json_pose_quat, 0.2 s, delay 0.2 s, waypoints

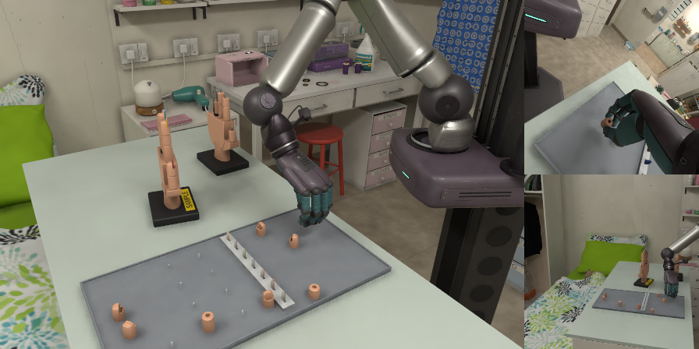R 382 201 59, -1 0 -100, -73 69 1, 9, tips 15 34 124, 21 62 126, 4 53 125, -13 53 122, -28 54 109. Base. Camera 503 921 528, -3 -89 -46, -100 3 0
{"arm": {"position": [0.382, 0.201, 0.059], "rotation": [0.004, 0.396, -0.918, -0.001], "gripper": 0.009, "thumb": [0.015, 0.034, 0.124], "index": [0.021, 0.062, 0.126], "middle": [0.004, 0.053, 0.125], "ring": [-0.013, 0.053, 0.122], "little": [-0.028, 0.054, 0.109]}, "base": [0.000, 0.000, 0.000]}

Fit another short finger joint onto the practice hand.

{"arm": {"position": [0.420, 0.132, 0.143], "rotation": [0.004, 0.257, -0.966, -0.001], "gripper": 0.000, "thumb": [0.016, 0.042, 0.122], "index": [0.021, 0.055, 0.124], "middle": [0.004, 0.052, 0.125], "little": [-0.028, 0.055, 0.109]}, "base": [-0.001, -0.001, 0.000]}
